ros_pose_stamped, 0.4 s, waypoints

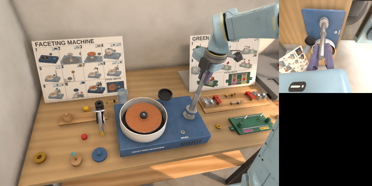R 5 -391 288, 0 -1 -100, -25 97 -1, 15. Base. Camera 344 29 690, -16 -69 -71, -98 19 4
pose: {position: {x: 0.0050, y: -0.3907, z: 0.2879}, orientation: {x: -0.128, y: 0.992, z: -0.004, w: 0.001}}
gripper: {position: 0.0153}
base: {forward: 0.0000, left: 0.0000, turn_left: 0.000}

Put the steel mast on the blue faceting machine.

pose: {position: {x: 0.0053, y: -0.3903, z: 0.2858}, orientation: {x: -0.127, y: 0.992, z: -0.005, w: 0.001}}
gripper: {position: 0.0080}
base: {forward: 0.0001, left: 0.0000, turn_left: 0.000}
